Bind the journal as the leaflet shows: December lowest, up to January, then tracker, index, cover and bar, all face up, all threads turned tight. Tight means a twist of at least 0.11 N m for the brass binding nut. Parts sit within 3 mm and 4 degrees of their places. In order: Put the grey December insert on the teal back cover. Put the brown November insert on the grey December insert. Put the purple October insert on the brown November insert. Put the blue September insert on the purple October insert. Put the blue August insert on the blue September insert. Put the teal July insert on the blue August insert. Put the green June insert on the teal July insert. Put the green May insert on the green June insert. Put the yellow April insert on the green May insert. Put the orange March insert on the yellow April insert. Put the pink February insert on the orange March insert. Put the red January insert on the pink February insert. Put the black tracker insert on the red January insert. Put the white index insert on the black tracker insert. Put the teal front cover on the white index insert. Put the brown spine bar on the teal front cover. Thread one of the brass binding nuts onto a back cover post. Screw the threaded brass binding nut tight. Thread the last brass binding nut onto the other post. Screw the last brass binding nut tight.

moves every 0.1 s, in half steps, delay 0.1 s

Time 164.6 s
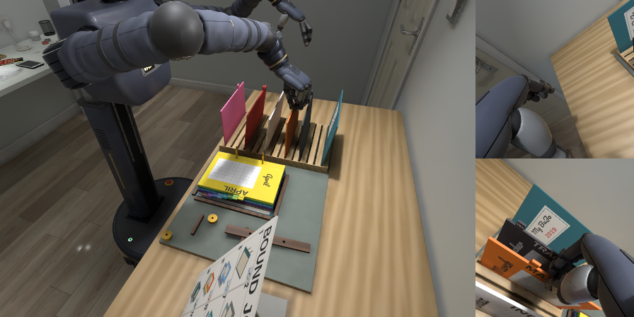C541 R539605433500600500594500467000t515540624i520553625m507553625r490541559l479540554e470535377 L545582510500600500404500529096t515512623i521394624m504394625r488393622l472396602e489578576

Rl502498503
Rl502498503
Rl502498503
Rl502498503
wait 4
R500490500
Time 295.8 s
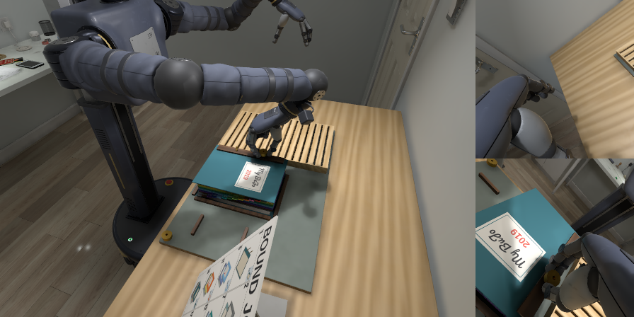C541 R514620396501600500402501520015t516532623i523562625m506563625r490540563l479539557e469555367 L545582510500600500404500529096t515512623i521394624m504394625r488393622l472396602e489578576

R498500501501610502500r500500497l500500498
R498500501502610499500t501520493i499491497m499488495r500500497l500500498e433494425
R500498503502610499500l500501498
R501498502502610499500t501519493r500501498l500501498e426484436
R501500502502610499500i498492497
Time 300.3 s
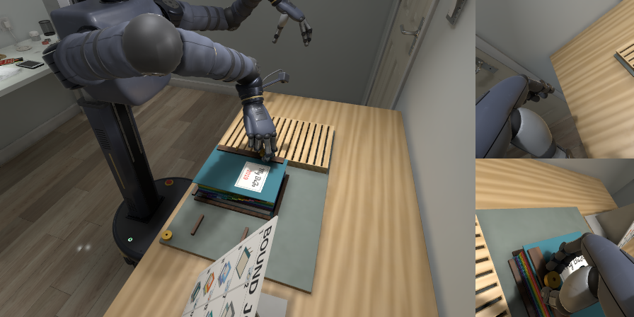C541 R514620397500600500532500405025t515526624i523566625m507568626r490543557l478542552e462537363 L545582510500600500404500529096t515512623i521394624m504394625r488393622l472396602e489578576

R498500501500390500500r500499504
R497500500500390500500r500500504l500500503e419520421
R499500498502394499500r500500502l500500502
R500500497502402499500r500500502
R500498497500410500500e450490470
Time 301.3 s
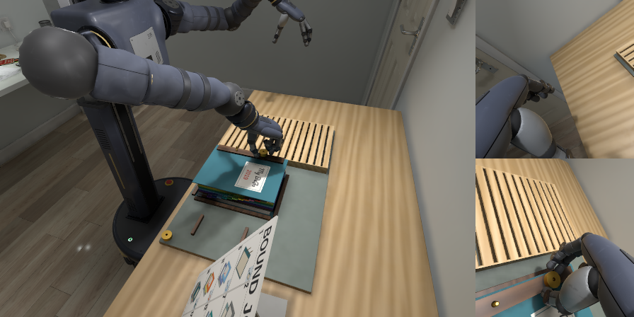C541 R513620397500600500590500544027t515526624i524568626m507568626r490540566l478540559e436535342 L545582510500600500404500529096t515512623i521394624m504394625r488393622l472396602e489578576

R500500500500448500500e491572474
R499500498500446500500
R499500498500444500500
R500500500500436500500
R498500501500422500500
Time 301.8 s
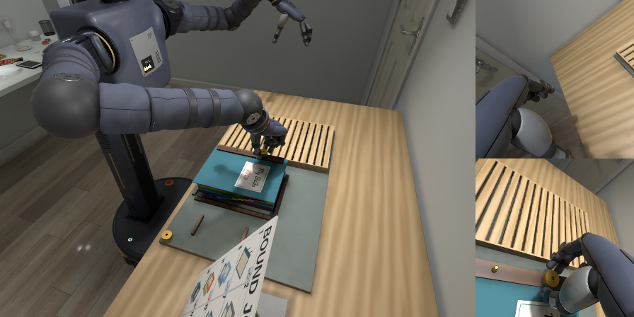C541 R513620397500600500558500582027t515526624i524568626m507568626r490540566l478540559e436549338 L545582510500600500404500529096t515512623i521394624m504394625r488393622l472396602e489578576

R500500500499410498500e548538524
R500502500499400498500
R500500500500392500500e576518553
R500500500500388500500
R502500499500388500500e581504574
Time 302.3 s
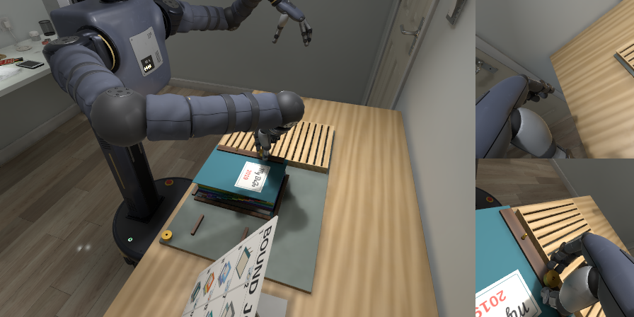C541 R513620397501600500473500596027t515526624i523568626m507568626r490540566l478540559e449558345 L545582510500600500404500529096t515512623i521394624m504394625r488393622l472396602e489578576

R500502500497388500500
R502500499497388500500
R500500497497390500500e552492568
R500500497496390498500
R502498499496388498500e528478547
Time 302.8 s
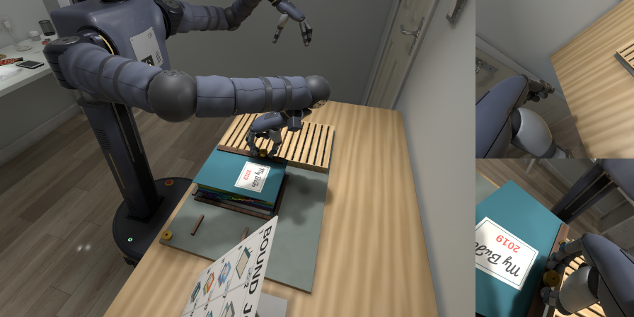C541 R514620397500600502404500527027t515526624i523568626m507568626r490540566l478540559e467559364 L545582510500600500404500529096t515512623i521394624m504394625r488393622l472396602e489578576

R502500499496398498500e523460540
R502498499497438500500
hold
hold
hold
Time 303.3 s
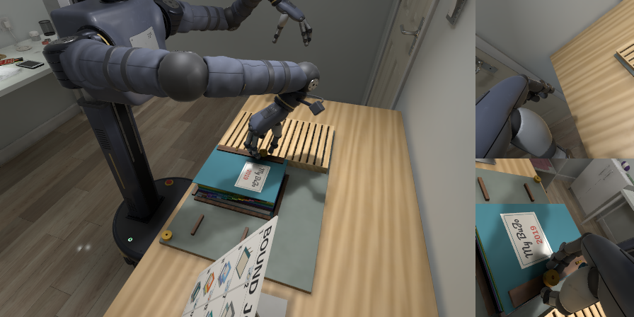C541 R514620397500600501405500469027t515526624i523568626m507568626r490540566l478540559e471553371 L545582510500600500404500529096t515512623i521394624m504394625r488393622l472396602e489578576

hold
R499498498497500500500t500504501i500494500m500494500
R499498498497502500500
R499500498497504500500t500504500i500494499m500494499
R499500498500510500500t500502499i500498499m500498499
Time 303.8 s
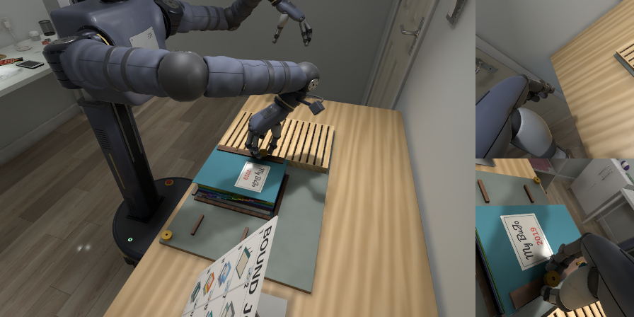C541 R514620396500600499405500470020t515529625i524563626m507564626r490540566l478540559e471553371 L545582510500600500404500529096t515512623i521394624m504394625r488393622l472396602e489578576

R500500500500522500500t501512496i499494498m499494497r500500499l501500499
R500500500500538500500t502523492i498490497m499489495r500500497l501500497
R500500500502568499500t504533486i498484494m499483492e491508482
R498500501502596499500t503525490i498488496m499486494r500500497
R498500501502608499500t502522491i498490496m499487494r500500497l500500498e470510450
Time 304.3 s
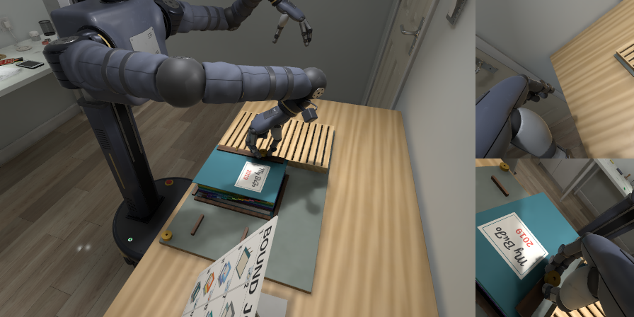C541 R514620396500600499401500510015t515532624i524560625m507563625r490540563l479540557e470555369 L545582510500600500404500529096t515512623i521394624m504394625r488393622l472396602e489578576

R498500501502608499500t502521492l501500498
R498498501499610498500t501520493m500488495r500500497l501501498e444496430
R500498500500610500500i499490497r500500497l500501498
R501500502502610499500i499491497m500489496l500500498e428490429
R501500502500610497500t501523492i498489497m499488495r500501498l500500498
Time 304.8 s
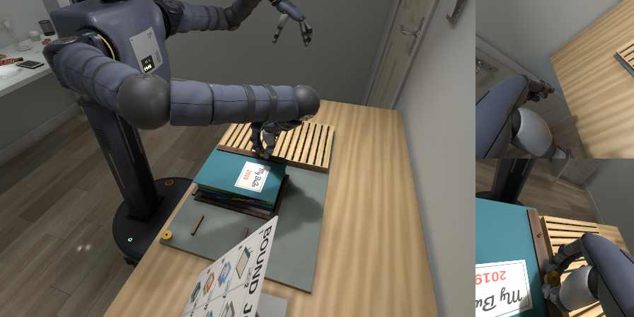C541 R513620396500600499447501585015t516532624i523560625m506563625r490540560l479540554e458556353 L545582510500600500404500529096t515512623i521394624m504394625r488393622l472396602e489578576

R500500500500610497500t501525490i498489496m499487494r500501498l500501498e420476441
R503500500500608497500t500518494i498492497m499489496
R503500500502596499500r499501499
R504500499500584497500t501520493i498491497m499488495e463450488
R504500499499574498500t501518494i499492497m500490495r500501499
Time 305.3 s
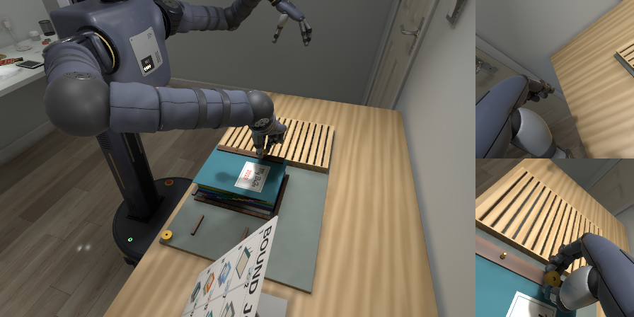C541 R513620397500600499548501588015t515532624i523561625m506563625r490541557l478541551e439549339 L545582510500600500404500529096t515512623i521394624m504394625r488393622l472396602e489578576

R504500499500560500500r500502499
R504500499502548499500t501520493i499490497m500489495e504428525
R503500498499542498500t500519493i499492497m499490496e511426534
R502500499499542498500t501523492i498490497m499488496e513442533
R502500499500542500500t501526490i497489496m499486494e508474517
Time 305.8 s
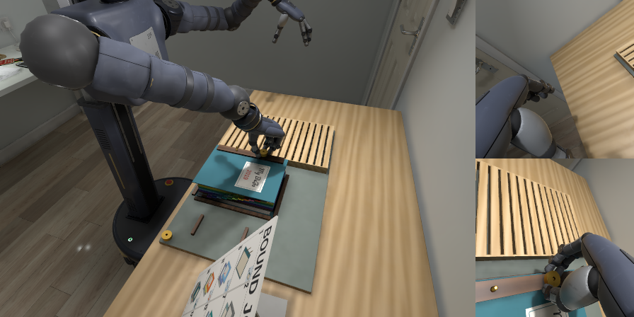C541 R513620397500600499584500554015t515531624i524560625m507563625r490543556l478542551e438532344 L545582510500600500404500529096t515512623i521394624m504394625r488393622l472396602e489578575

R502500499501548502500t502526490e501520492
R502502499500558500500t501518494i499493498m499490496l500501499e499556476
R503500498499566498500t502517495i499494498e505570476
R502500496499576498500t502518494i499493498e521568491
R502500496500594500500t501516495i499494498m500491496
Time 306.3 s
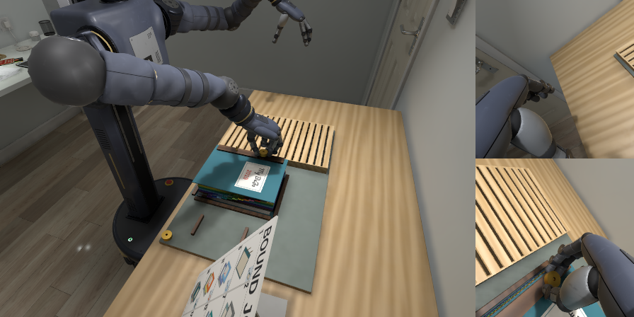C541 R513620397500600499600500506015t515531624i524560625m506563625r490543556l478542550e438537342 L545582510500600500404500529096t515512623i521394624m504394625r488393622l472396602e489578576

R503500498500606500500i499493498
R503500498499610498500t500519494i498492497m500490496e580504559
R502500496499612498500t501521492i498491496m499489495e579500568
R500502497500612500500t501523492e574498574
R499500496498612501500m499489495
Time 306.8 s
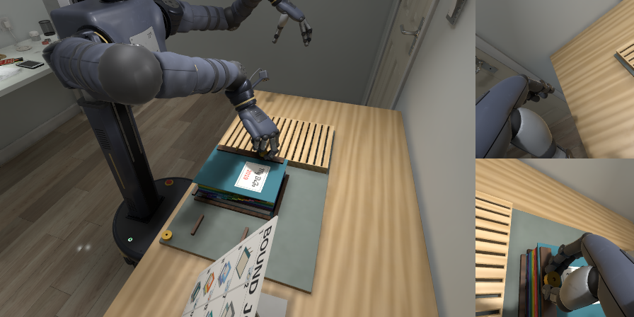C541 R514620397501600500560499420015t515531624i523559624m506563625r490543556l478542550e455543352 L545582510500600500404500529096t515512623i521394624m504394625r488393622l472396602e489578576

R499500496498610501500t502525490i499490496m500487494l500499500e553518560
R498500497500610500500t503526490e544508557
R498500497500610500500i498490497m499487494e537486562
R499500498500590500500e525482549
R499500498500546500500
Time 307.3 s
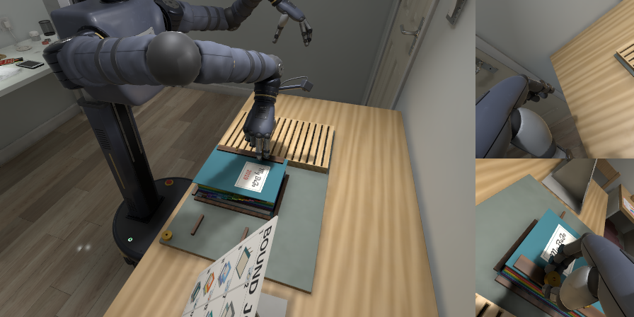C541 R514620397500600499464499407015t515531624i524559624m506563625r490543556l478542550e468544369 L545582510500600500404500529096t515512623i521394624m504394625r488393622l472396602e489578576

R497500500500512500500t502522492i498491497m500488495
R497500500t501516495i499494498m500491497
Rt501518494i499493497m500490496
Rt500510497i500496499m500495498
R499500498500496500500t500501500i500499500m500499500
R499500498500488500500t500499500i500501500m500501500
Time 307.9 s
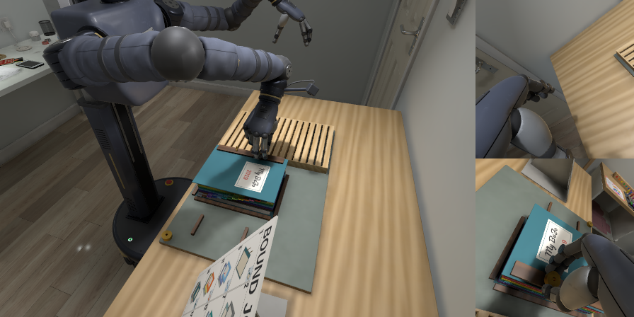C541 R514620396500600499453499412016t515531624i523560625m507563625r490543556l478542550e470544372 L545582510500600500404500529096t515512623i521394624m504394625r488393622l472396602e489578575

R500500500500474500500t500498500i499503500m500503500
R500500500500448500500t500497500i499504500m500504500
R500500500500416500500i500504500m500504500
R498500501500392500500m500502500e464466459
R498500501500384500500i500501500
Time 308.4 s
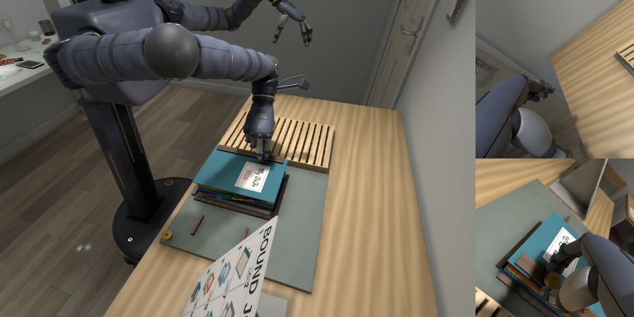C541 R514621396500600499491499400024t516527624i523564625m507567626r490543556l478542550e467541368 L546582510500600500404500529096t515512623i521394624m504394625r488393622l472396602e489578575

R498498501500384500500i500501500r500498504l501499503e443474438
R499498498500384500500i500502501r500499504
R497500500500384503500r500498507l501498506
R497500500500384503500t499500500l500499503e415522419
R500500500500390500500r500500503
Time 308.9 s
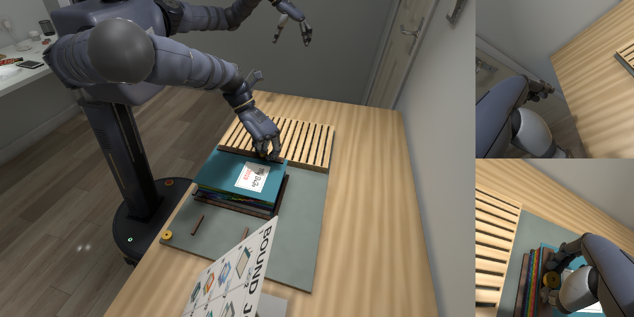C541 R514621397499600499584500445026t516526624i523567626m507568626r490541560l478540554e451536352 L545582510500600500404500529096t515512623i521394624m504394625r488393622l472396602e489578576

R500500497502404499500r500500502l500500502e436508456
R499500498503416500500r500500502
R502498499503426500500
R502498499502440499500r500500502l501500502e492480503
R503500498500448500500e497492500
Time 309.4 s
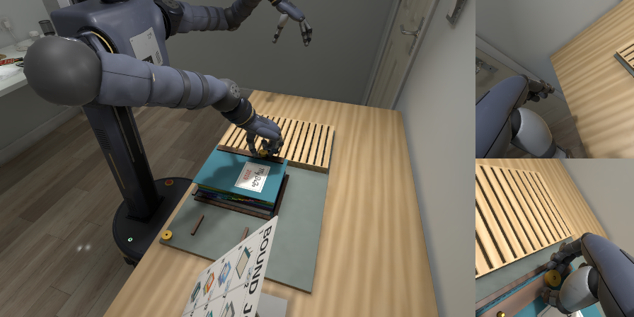C541 R513621397499600499596501529027t515526624i523568626m507568626r490541565l478539558e437537341 L545582510500600500404500529096t515512623i521394624m504394625r488393622l472396602e489578575

R502500499500450500500e496530488
R502500499500450500500e491556479
R499500498500446500500
R499500498500438500500
R500500500500434500500
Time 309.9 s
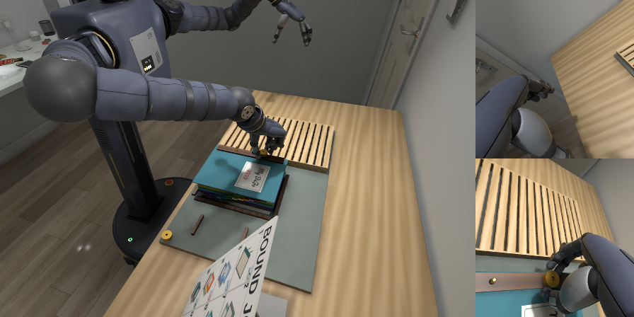C541 R513620397500600499572501570027t515526624i523568626m507568626r490541566l479539559e435544338 L545582510500600500404500529096t515512623i521394624m504394625r488393622l472396602e489578576

R500500500500428500500
R500500500500412500500e548534524
R500500500500394500500
R500500500500386500500
R500502500498384501500e584518567
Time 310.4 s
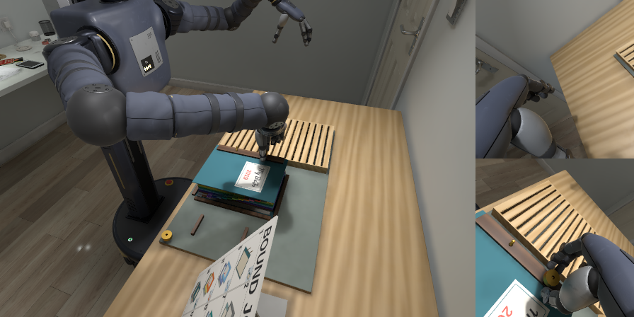C541 R513620396500600499504501600027t515526624i523567626m507568626r490541566l479539559e445556342 L545582510500600500404500529096t515512623i521394624m504394625r488393622l472396602e489578576

R500500500498382501500e585500579
R500500500498382501500
R502500499497382500500
R502500499497392500500e547492565
R502498499496434501500
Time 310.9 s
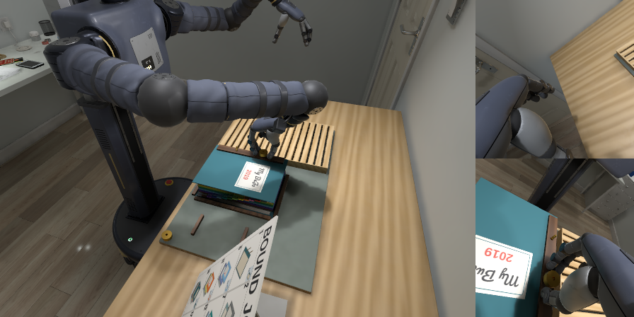C541 R513621397501600501414500550027t515526624i523568626m507568626r490541566l479539559e465559361 L545582510500600500404500529096t515512623i521394624m504394625r488393622l472396602e489578575

hold
hold
R499500496500500500500
hold
R500500500
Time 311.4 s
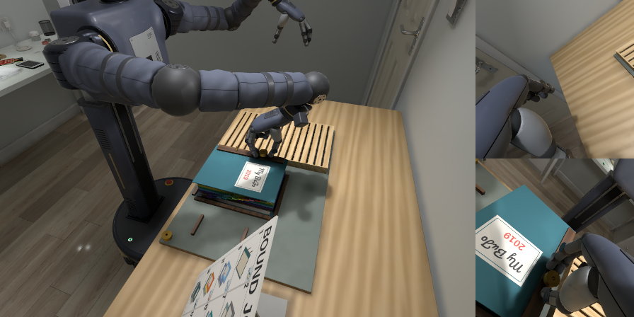C541 R513620396500600499403500523027t515526624i523568626m507568626r490541566l479539559e469558366 L545582510500600500404500529096t515512623i521394624m504394625r488393622l472396602e489578576

Rt500505500i500493500m500494500
R498500501500502500500
R498500501500504500500t500505500i500493499m500494500
R500500500500506500500t501507498i500495498m500497498
R501500502500510500500t502521493i499490496m499491496r500500497l500500498
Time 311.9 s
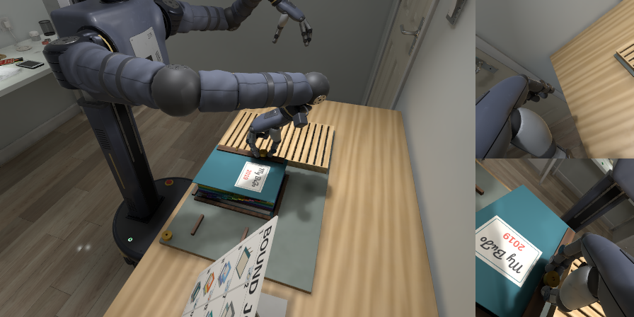C541 R513620396500600500403500524020t515528625i523562626m507564626r490541566l479539559e468558366 L545582510500600500404500529096t515512623i521394624m504394625r488393622l472396602e489578576

R501500502500522500500t504533486i498484494m499485493
R500500500502540499500t503529488i497485495m499486494r500500497l501500497
R498500501500570497500t503531486i497484493m499484492r500500497e470498457
R498500501499594498500t502523491i497488495m499488494r500500497l501501498
R500500503500604500500t502522492i498489496m499488495r500500497l500500498
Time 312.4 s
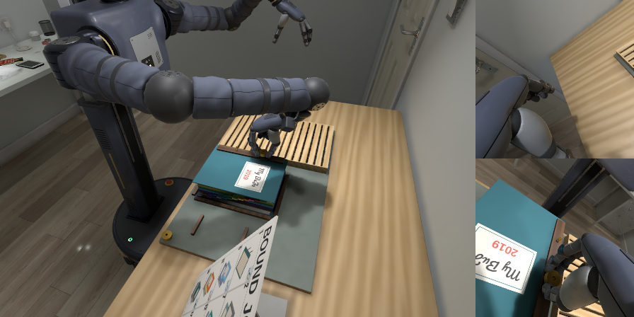C541 R513621396500600499416501555015t515532624i524561625m506563625r490541563l479539556e465558361 L545582510500600500404500529096t515512623i521394624m504394625r488393622l472396602e489578576

R500498503502608499500t502521492m499489495r500500497l500500498e431494429
R501498502502608499500i498490497l500500498
R501498502502608499500m500490496r500501497l500501498e421482439
R501498502502608499500t501521493l500501498
R504500502502604499500e434464462
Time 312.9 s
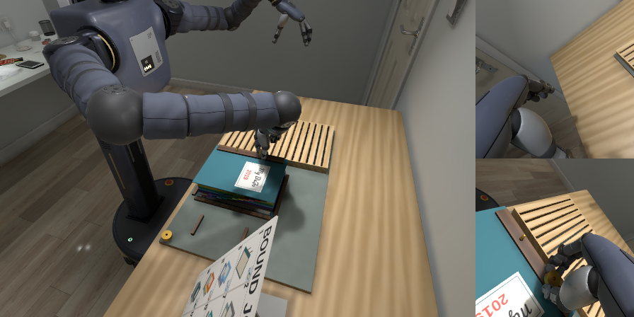C541 R513621397500600499499501600015t515531624i524560625m506563625r490541559l479540553e446556343 L545582510500600500404500529096t515512623i521394624m504394625r488393622l472396602e489578576

R504498502500588497500t501520493r499501498l500501499
R503498500500574497500t502522492l500501499
R504500499502566499500m499489495e488434507
R504500499500560500500r500501499
R503498500500556500500t503525490i497488495m500488494e505450516
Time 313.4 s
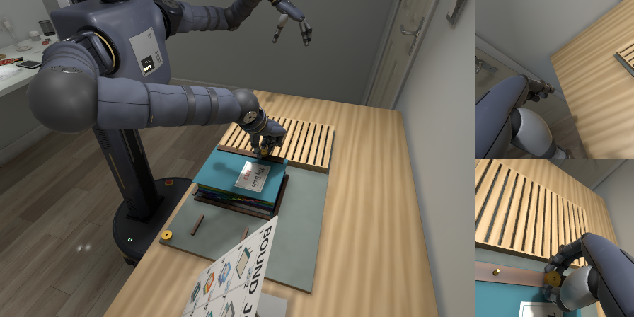C541 R513621397500600499566500575015t515531624i524560625m506563625r490542556l478542551e435544338 L545582510500600500404500529096t515512623i521394624m504394625r488393622l472396602e489578575

R503500500500552500500t503528489i497487495m500486494e500488503
R502500499500552500500t503526490i498488496m500488495e497518492
R502500499500562500500t503524491i498490496m499489495e503538490
R503500498500576500500t503521493i498491497m499489496
R503498498500586500500m499489495
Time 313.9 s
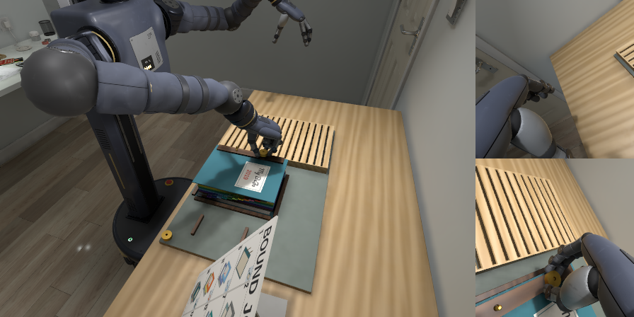C541 R513621397500600499596500528015t514532624i524560625m507563625r490543556l478542551e436542339 L545582510500600500404500529096t515512623i521394624m504394625r488393622l472396602e489578576

R503500498499596498500t502519494m499490496
R503500498499604498500t502522492i498489496m499489495e571500547
R503500498500608500500t503519493i499492497m499490496
R502498496500610500500t506522492i499492497m500489495e577502565
R501498494500610500500t508525491i498492497m499486494
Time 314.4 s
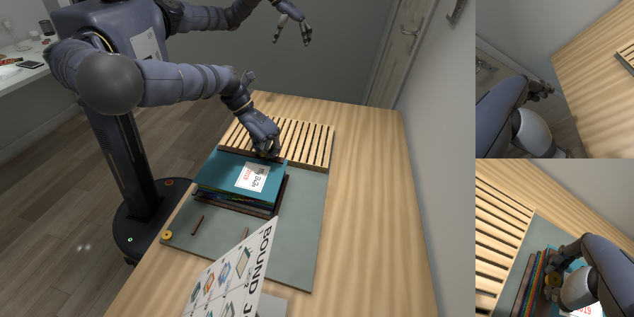C541 R514621398500600500582500443015t511531624i523558625m506564625r490543556l478542551e451545348 L545582510500600500404500529096t515512623i521394624m504394625r488393622l472396602e489578576

R499498496499598498500t510528489i498491497m499484493e559510561
R498498497498560501500t512528489
Rt514527489
Rt516526490
R496498495500502500500t517524491i497493497m500485493
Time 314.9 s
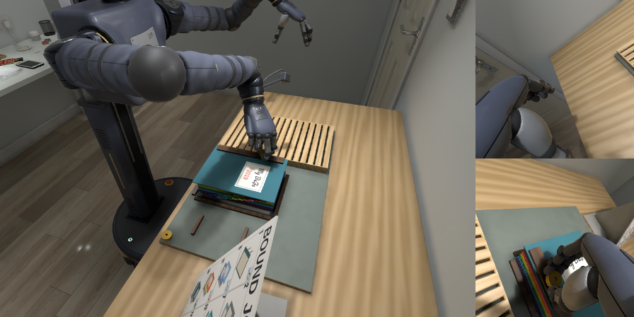C541 R514621397500600500530499405012t506533623i524556624m506564625r490543556l478542551e462547360 L546582510500600500404500529096t515512623i521394624m504394625r488393622l472396602e489578575

Rt517523491
Rt518521493i497494498m500486494
Rt513515496i498496498m499491496
R496498495501500502500t504504499i500499499m499497499
R496498495501496502500t499500500i500501500m500501500
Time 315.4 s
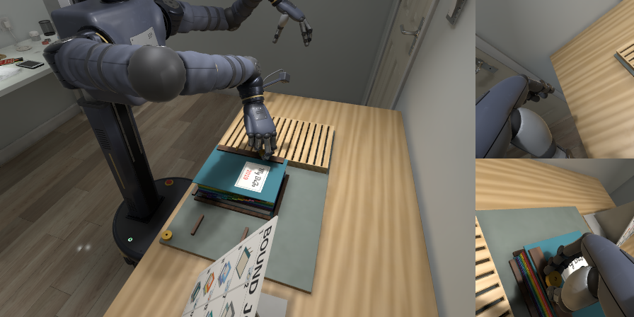C541 R514620397501600499530499404014t508532623i524557625m507564625r490543556l478542551e463547360 L546582510500600500404500529096t515512623i521394624m504394625r488393622l472396602e489578575

R495498496501490502500t493498499i500502500m500502500
R495500496500484500500t495497499i500504500m500503500
R495500496500476500500t498496499i500505500m500504499r500500501
R498500497500470500500t503492501i501512501m500506500r500499502l500499501
R499500498500464500500t505494501i500513501m500504500r500498506l501498505
